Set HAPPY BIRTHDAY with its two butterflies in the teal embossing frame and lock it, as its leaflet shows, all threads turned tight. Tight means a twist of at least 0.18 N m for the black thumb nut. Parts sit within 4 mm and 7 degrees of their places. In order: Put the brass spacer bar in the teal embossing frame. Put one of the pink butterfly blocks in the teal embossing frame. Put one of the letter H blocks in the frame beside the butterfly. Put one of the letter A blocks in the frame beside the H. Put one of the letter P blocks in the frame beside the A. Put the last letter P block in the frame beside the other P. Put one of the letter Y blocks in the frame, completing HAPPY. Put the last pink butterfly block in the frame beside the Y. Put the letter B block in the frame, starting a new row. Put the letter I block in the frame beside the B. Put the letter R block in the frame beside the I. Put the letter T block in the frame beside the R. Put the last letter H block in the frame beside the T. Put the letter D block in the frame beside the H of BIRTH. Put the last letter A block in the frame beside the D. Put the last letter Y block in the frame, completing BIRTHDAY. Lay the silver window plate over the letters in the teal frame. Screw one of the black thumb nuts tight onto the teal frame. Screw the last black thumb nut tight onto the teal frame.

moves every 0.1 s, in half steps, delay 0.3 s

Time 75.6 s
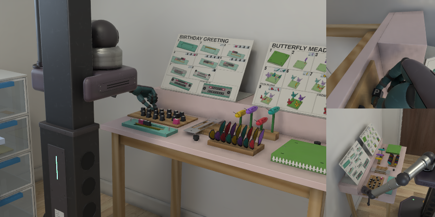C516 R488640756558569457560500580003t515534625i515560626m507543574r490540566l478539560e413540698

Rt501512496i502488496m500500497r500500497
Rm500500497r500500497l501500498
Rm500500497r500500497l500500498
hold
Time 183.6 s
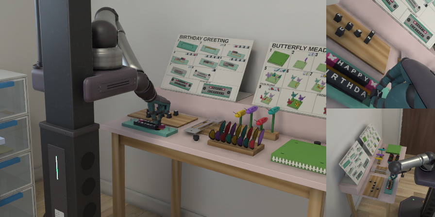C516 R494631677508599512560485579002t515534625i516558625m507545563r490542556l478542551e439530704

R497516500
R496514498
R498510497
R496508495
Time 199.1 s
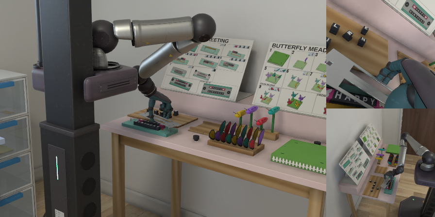C516 R495633690503600501580497560055t516510625i523580625m506580625r490542556l478541551e532531629

R478500497501484502500
R488500497500492500500
hold
hold
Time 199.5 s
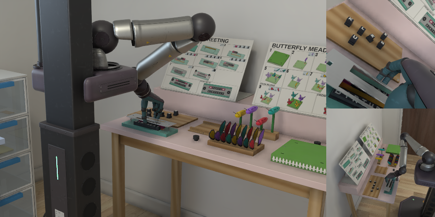C516 R486634689502600502563497577055t516510625i523580625m506580625r490542556l478541551e531531631

hold
R501504502501496502500
R505510504502494503500
R505512504
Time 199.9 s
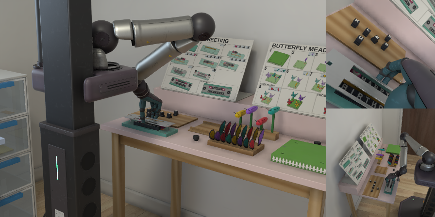C516 R485634689502600502561497579055t516510625i523580625m506580625r490542556l478541551e531530631

R504510502
R500508500
hold
R498502497
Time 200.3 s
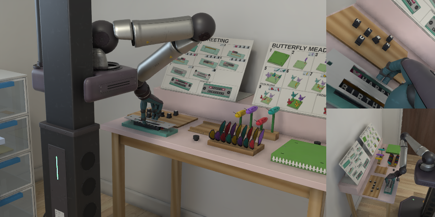C516 R485635690501600503559497581055t516510625i523580625m506580625r490542556l478541551e531530630

R498500497t499509500i501496500m499495500r500501499l500501500
R496500495
hold
R498500497
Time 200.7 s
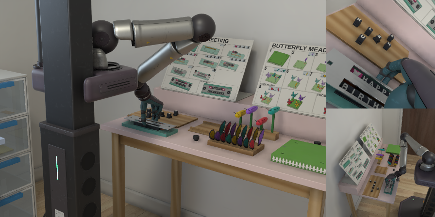C516 R485636690501600503559497581055t516510625i523580625m506580625r490542556l478541551e531531630

hold
hold
R500500500
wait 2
Rt501509499i499496500
hold
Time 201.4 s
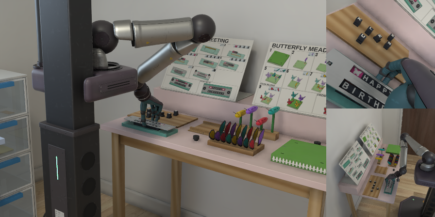C516 R485637690501600503559497581055t515510625i525580626m506580626r490543556l478542551e531532630

hold
R498500501
R498502501
R497504500
R499506498
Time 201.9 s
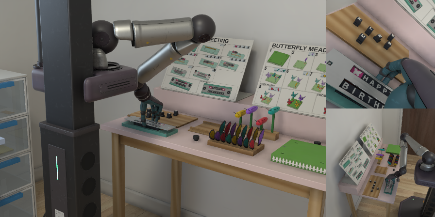C516 R485637690501600503559497581055t515510625i524581626m506580626r490543556l478542551e531532630

R499506498
R499506498t500507500i500497500m500496499
Rt500502500i500499500m500499500
Rt500499500i500501500m500501500
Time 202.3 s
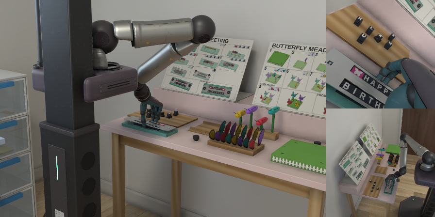C516 R485638690501600503559497581055t515510624i524581626m506580626r490543556l478542551e531533631

Rt500497500i500503500m500503500
Rt500496500i500505500m500504500
Rt500496500
Ri500502500m500502500
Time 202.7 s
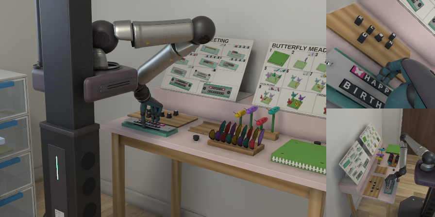C516 R485638690501600503559497581056t515510625i524581626m506581626r490543556l478542551e531533631

Rt500499500i500501500m500503500r500499502l500499501
Rt500501500m500502500r500496503l501498505
Rr500498506
hold
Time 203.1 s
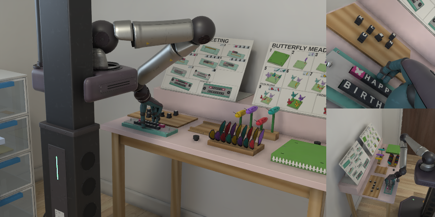C516 R485638690501600503559497581064t515506625i524586626m506585626r490543556l478542551e532533631

Rr500500503l500499503
Rr500500502
Rr500500502l500500502
Rr500500502
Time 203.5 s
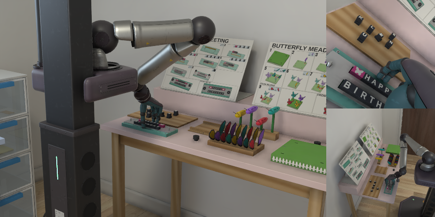C516 R485638690501600503559497581065t515506625i524586626m506587626r490540561l479540556e532533631

R500496500
R499490498
R499480498r500500501
R499470498l501499501e498478491
R508464494t500511500i500490500m501488500r500500502
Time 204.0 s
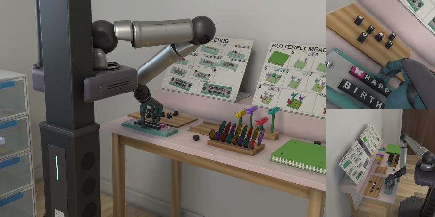C516 R485638690501600503559497581065t515506625i524586626m506587626r490540564l478540558e531533631

R524464482r500500501
R550472463t500511499i500489499m500487499
R580484443t500508499e491432402
R603494428t500503500i500495500e485430376
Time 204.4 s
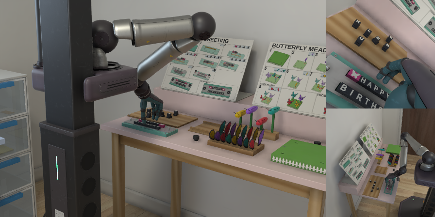C516 R486634690501600503559497581053t515512625i524581626m506580626r490540566l479539559e531530630

R615498420498500501500t500502500e474434372
R619498416t500498500i499500500e466434378
R619498416497500500500t500504500i499498500m500497500r500500499l500500499e462442386
R619498416t500502500i500499500m500500501r499500500l500501500e460454395
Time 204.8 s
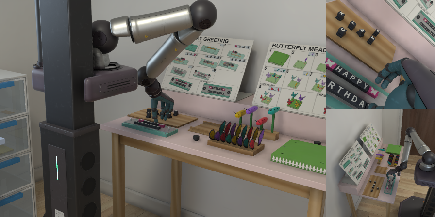C516 R499631681501600503559497581036t515521624i524572625m506571625r490540566l479539559e530519616

R619500416497502500500t500503500i500497500m500499500e459464405
R607500423t499500500i501500500m500501500r500500501l500500501
R583500438i500501500
R555498459m500501500
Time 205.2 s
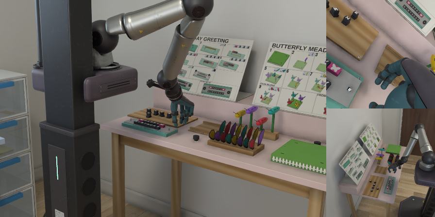C516 R519631667501600501558498581032t516523624i523570625m506570626r490540566l479539559e525509596

R527498480
hold
hold
hold
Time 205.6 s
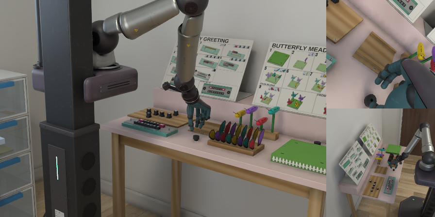C516 R533631657501600501559499581033t515523624i524571625m506571625r490540566l479539560e519506585

hold
hold
hold
R497500502
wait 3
R498506497
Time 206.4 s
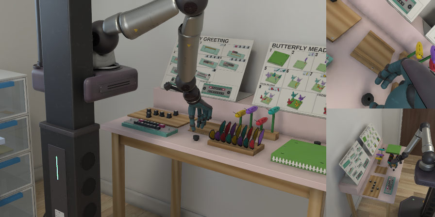C516 R533631657501600501559499581033t515523624i523571625m506571625r490540566l479539560e519506584

R498512494500502500500
R497518492
R497520492498502501500
R496524495
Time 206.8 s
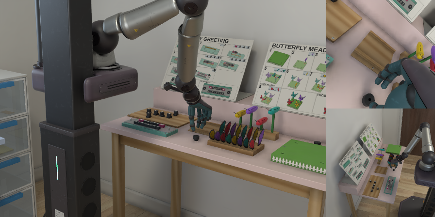C516 R533632657501600501559499581033t515523624i523571625m506571625r490540566l479539560e519506585

R498528497
R497530500
R499528498
R500522500
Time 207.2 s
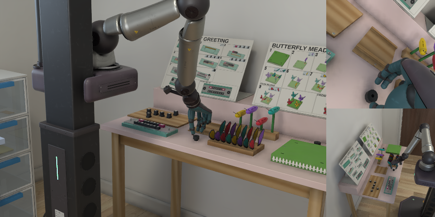C516 R533635656500600500560500580033t515523624i523571625m506571625r490540566l479539560e520509584

R500514500
hold
R497502500
hold
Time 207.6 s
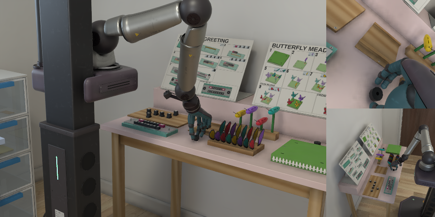C516 R533640656500600500560500580033t515523624i523571625m506571625r490540566l479539560e522514584

Rt500504500i500495500m500495500
hold
Rt500504500i500495500m500495500
Rt500504500i500495500m500495500
Ri500495500m500495500
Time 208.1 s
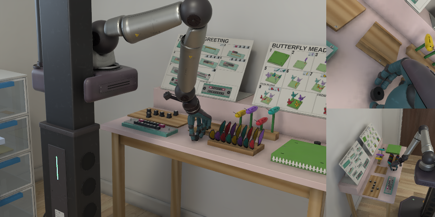C516 R533641656500600500560500580029t515525624i524568626m506568625r490540566l479539560e522515584

Rt500504500i500494500m500495500
Rt500501500i500499500m500499500
Rt501506499i500497499m500498499r500500499l500500499
Rt501512497i499495498m500496498r500500497l500500497
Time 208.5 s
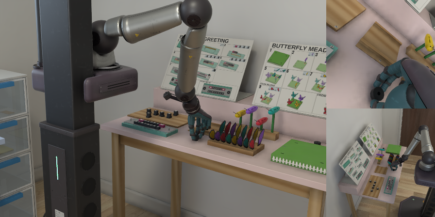C516 R533641656500600500560500580020t515528624i524563626m506563626r490540566l479539560e522515584

Rt502515496i499493498m500494497l501500497
Rr500500497
Rt501515496i499491497m500493497r500500497l501501497
Rr500500497
Rr500500497l500500498
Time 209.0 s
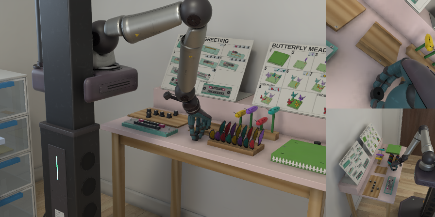C516 R533641656500600500560500580018t515529624i524562626m506562625r490540564l479539557e522515584

Rt502515496r500500497l500500498
hold
Ri498492498r500501498l500501498
R499490498
